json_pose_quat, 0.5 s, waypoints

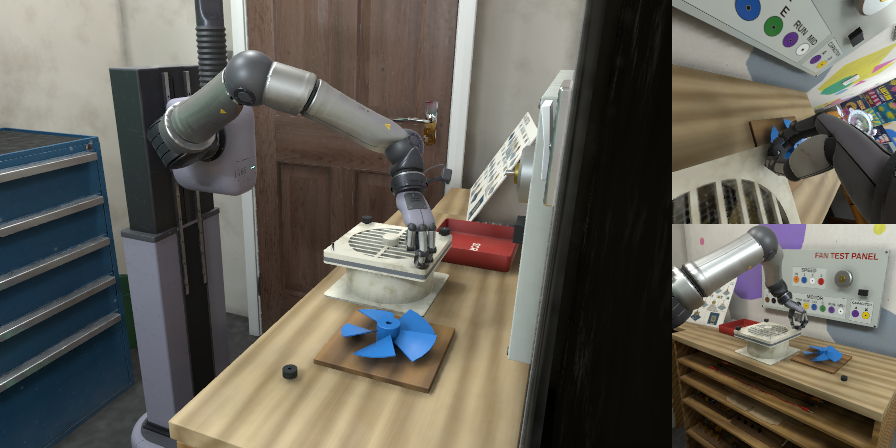R 597 -177 109, 0 0 -100, 53 -85 0, 15, tips 13 25 105, 19 53 105, 5 53 105, -8 34 52. Base. Camera 803 -1007 463, -38 86 -33, 91 41 0
{"arm": {"position": [0.597, -0.177, 0.109], "rotation": [0.001, 0.962, 0.275, -0.001], "gripper": 0.015, "thumb": [0.013, 0.025, 0.105], "index": [0.019, 0.053, 0.105], "middle": [0.005, 0.053, 0.105], "ring": [-0.008, 0.034, 0.052]}, "base": [0.000, 0.000, 0.000]}

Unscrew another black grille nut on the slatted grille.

{"arm": {"position": [0.596, -0.177, 0.109], "rotation": [-0.002, 0.684, 0.730, -0.001], "gripper": 0.001, "thumb": [0.013, 0.038, 0.101], "index": [0.019, 0.049, 0.104], "middle": [0.005, 0.048, 0.103], "ring": [-0.008, 0.034, 0.049]}}
